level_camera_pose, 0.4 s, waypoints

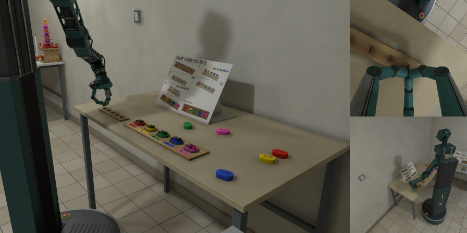R -374 465 1554, 0 100 0, -62 0 79, 4, tips 0 -11 137, 8 5 136, -9 5 136. Base. Camera 495, 0 32 95, 100 0 0
R407616639500600500438500579004t500500500i500500500m500500500 B500500500

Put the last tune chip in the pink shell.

R414609634500600500438500578000t500503497i499498499m501499499
